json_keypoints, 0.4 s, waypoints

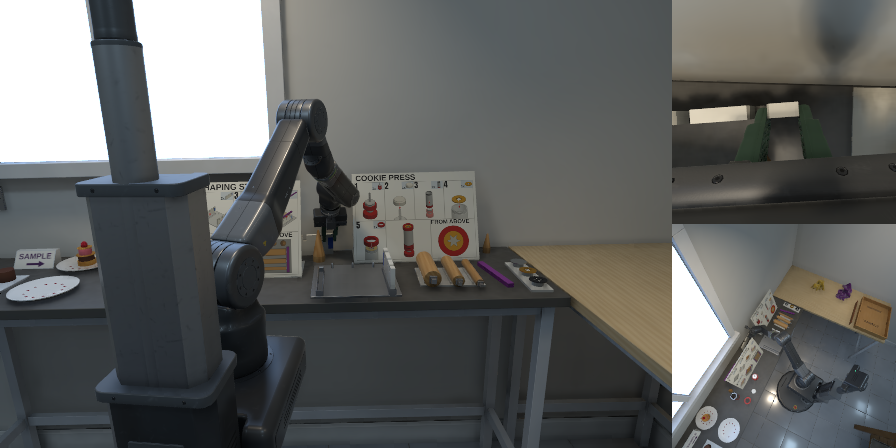R 786 -99 63, 44 11 -89, 23 -97 0, 26. Base. Camera -648 -303 496, 96 12 -26, 12 -99 -2
{"arm": {"points": [732.9, -112.1, 170.0, 780.7, -76.9, 63.2, 791.4, -121.6, 63.2]}, "base": [0.0, 0.0, 0.000]}

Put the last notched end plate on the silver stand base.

{"arm": {"points": [730.1, -110.2, 190.4, 781.9, -88.1, 84.0, 786.4, -107.6, 84.0]}, "base": [0.1, 0.0, 0.000]}
